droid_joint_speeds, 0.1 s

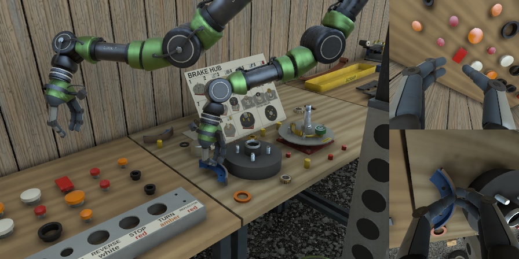R joints -66 30 49 19 -58 136, 306 299 50, 5 -22 -97, 22 -95 22, 0, tips 0 -6 143, 12 9 146, -12 9 146. L joints 37 41 54 -39 -88 -100, 542 662 201, 0 0 -100, -47 88 0, 30, tips 0 24 145, 12 -23 147, -12 -23 147. Torso joints 804. Base. Camera -429 914 618, 73 -54 -43, -61 -79 -5

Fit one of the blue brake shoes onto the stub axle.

[0.12, -0.53, 1.25, -0.04, -0.73, 0.11, 1.00, 0.000, 0.000, 0.000, 0.000, 0.000, 0.000, 0.000, 0.000, 0.000, 0.00, 0.00, 0.00, 0.00, 0.00, 0.00, 0.76, 0.000, 0.000, 0.000, 0.000, 0.000, 0.000, 0.000, 0.000, 0.000, 0.000, 0.000, 0.000, 0.00]
